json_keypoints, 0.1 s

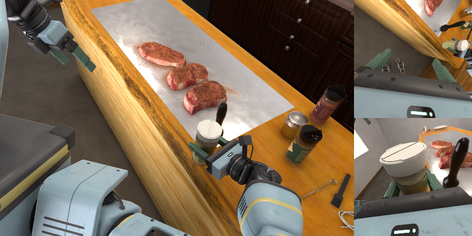R 365 -433 141, 59 78 -21, 80 -60 0, 61. L 393 -72 313, 22 -40 -89, -38 -88 30, 110. Camera -96 -426 743, 65 10 -75, 22 -97 7
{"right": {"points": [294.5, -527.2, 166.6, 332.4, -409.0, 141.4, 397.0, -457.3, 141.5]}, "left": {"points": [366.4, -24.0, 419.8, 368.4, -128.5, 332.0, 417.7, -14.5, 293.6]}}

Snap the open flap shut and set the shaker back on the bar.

{"right": {"points": [276.3, -573.1, 165.6, 329.1, -462.5, 140.4, 381.5, -510.1, 140.5]}, "left": {"points": [366.2, -24.2, 419.9, 368.2, -128.6, 332.0, 417.4, -14.5, 293.7]}}
